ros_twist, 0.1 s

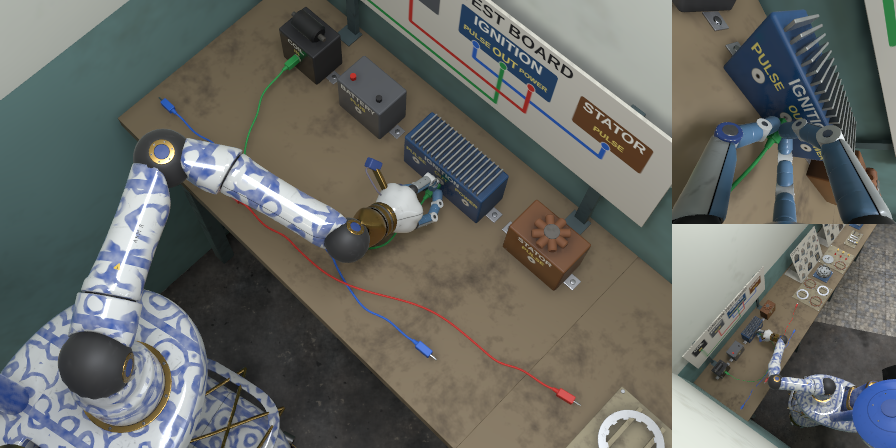R 645 -270 61, 83 -19 -52, 5 -91 42, 3, tips 0 -14 145, 2 1 140, -11 8 145. Camera 6 -545 1550, 30 24 -92, 53 -85 -5

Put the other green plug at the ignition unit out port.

twist: {linear: {x: -0.001, y: -0.001, z: 0.000}, angular: {x: 0.00, y: 0.00, z: 0.00}}
gripper: {position: 0.000}
thumb: {thumb_x: 0.000, thumb_y: -0.131, thumb_z: 0.071}
index: {index_x: 0.080, index_y: 0.047, index_z: 0.069}
middle: {middle_x: -0.140, middle_y: 0.139, middle_z: 0.102}
